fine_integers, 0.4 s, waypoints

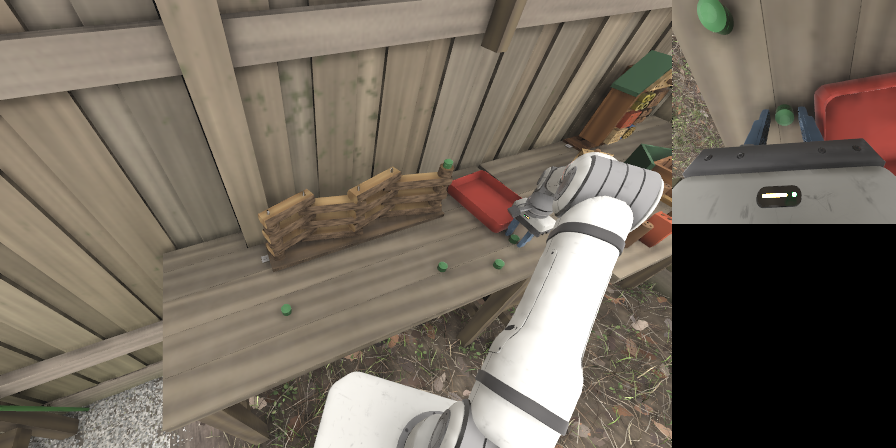R 701 -219 18, 0 0 -100, 79 61 0, 40. Base. Head 16 48. Camera 0 171 713, 64 18 -74, 27 -96 0
70090,-21920,1760,-13931,-28154,-65,4000,0,0,0,2764,8378

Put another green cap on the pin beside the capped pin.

70102,-21922,1759,-13955,-28188,-12,1300,20,1,0,2742,8380
